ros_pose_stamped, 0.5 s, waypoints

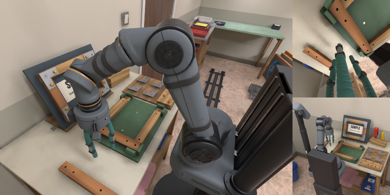R 399 243 72, -6 -1 -100, 0 -100 1, 61. Base. Camera 124 486 582, 32 -72 -62, -89 -45 7
pose: {position: {x: 0.3986, y: 0.2429, z: 0.0719}, orientation: {x: 1.000, y: 0.000, z: -0.030, w: 0.005}}
gripper: {position: 0.0609}
base: {forward: 0.0000, left: 0.0000, turn_left: 0.000}

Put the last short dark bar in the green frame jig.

pose: {position: {x: 0.3885, y: 0.3344, z: 0.0552}, orientation: {x: 1.000, y: 0.000, z: -0.003, w: -0.002}}
base: {forward: 0.0000, left: -0.0002, turn_left: 0.000}
